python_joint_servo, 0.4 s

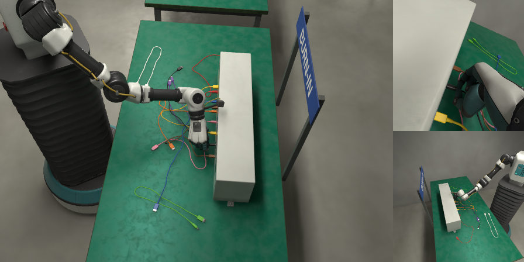R joints 26 21 47 -22 -78 127, 441 -564 38, 24 -18 -95, -58 -81 0, 0, tips 17 39 105, 20 51 107, 7 43 66, -10 40 59, -21 40 53. Torso joints 439. Base. Camera -26 -1264 1344, 29 50 -82, 88 -47 3
arm.servo_j([0.451, 0.374, 0.815, -0.381, -1.360, 2.214])
arm.gripper.move(0.000)
arm.move_thumb(0.017, 0.039, 0.105)
arm.move_index(0.020, 0.051, 0.107)
arm.move_middle(0.007, 0.043, 0.066)
arm.move_ring(-0.010, 0.040, 0.059)
arm.move_little(-0.021, 0.040, 0.053)
torso.move(0.439)
base.move(0.000, 0.000, 0.000)

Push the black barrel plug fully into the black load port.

arm.servo_j([0.480, 0.374, 0.770, -0.387, -1.341, 2.212])
arm.gripper.move(0.001)
arm.move_thumb(0.022, 0.064, 0.086)
arm.move_index(0.025, 0.027, 0.087)
arm.move_middle(0.007, 0.045, 0.063)
arm.move_ring(-0.011, 0.042, 0.056)
arm.move_little(-0.021, 0.041, 0.051)
